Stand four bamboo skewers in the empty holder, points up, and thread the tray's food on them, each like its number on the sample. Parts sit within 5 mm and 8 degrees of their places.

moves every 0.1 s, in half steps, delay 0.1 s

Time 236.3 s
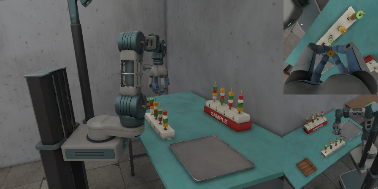C517 R520585525500600500596500527018t500482657i519500656m500519657r480500656e488511461

R500546500
R500546500i495500498m499495497r505500498e504510504
R500556500i496500499m499496498r504500499
R499564497
R500558500i496500498m499495498r505500498
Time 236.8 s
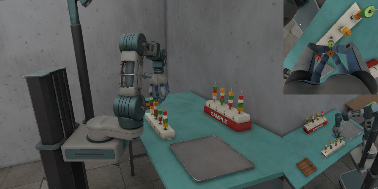C517 R520597525500600500596500527018t500482657i519500656m500519656r480500656e490513463

R500546500t500503499i495500497m499494497r506500497
R500526500t500504499i494500497m499493497r507500497
Rt500503499i495500498m499494498r505500498
Rt500502499i497500498m499496498r504500498
Ri497500499m499496498
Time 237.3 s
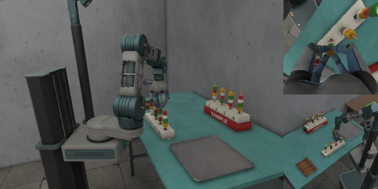C517 R520607525500600500596500527018t500482657i519500656m500519657r480500656e491514465

Rm499497499r503500499
R500500500t500501500i499500500m500499500r501500500
R500502500t500499500i501500500m500501500r499500500
Rt500497500i503500500m500503500r497500500
R500502500t500495500i505500500m500505500r495500500
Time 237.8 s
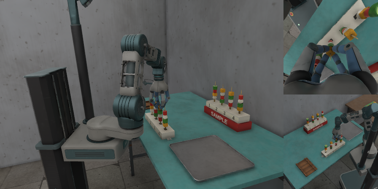C517 R520607525500600500596500527020t500481657i520500656m500520657r479500657e491514465

R500502500t500485500i515500501m500514500r485500500
R500504500i512500501r489500500
R500502500i509500501
R500496500r497500500
R500478500
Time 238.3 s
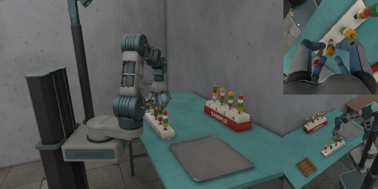C517 R520608525500600500596500527049t500466657i533500657m500533657r466500657e491514466

R500458500i501500500
R498432499
R491414496
R471414492
R446424486
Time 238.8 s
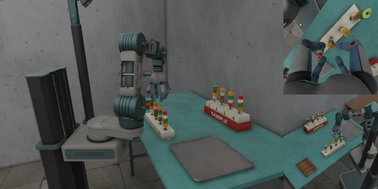C517 R519592524500600501596500527050t500465657i534500657m500534657r465500657e489513461

R423448479
R410470475
R405484475
R410490475
R429494480499498502500
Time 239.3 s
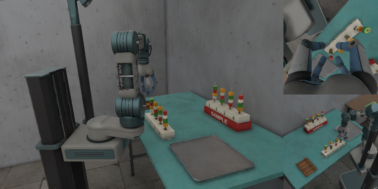C517 R498581519501600501596499527050t500465657i534500657m500534657r465500657e483511449

R453496487
R476498495
R492500498
hold
hold
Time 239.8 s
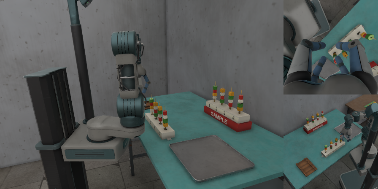C517 R489580516500600500596500528050t500465657i534500657m500534657r465500657e482511444

hold
hold
hold
hold
hold
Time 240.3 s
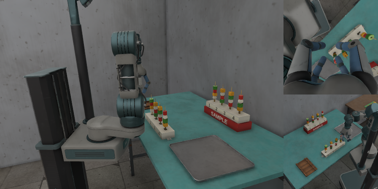C517 R489580516500600500596500528050t500465657i534500657m500534657r465500657e482511444

hold
hold
hold
hold
hold
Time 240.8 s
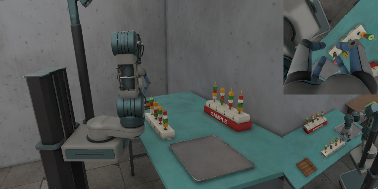C517 R489580516500600500596500528050t500465657i534500657m500534657r465500657e482511444

done
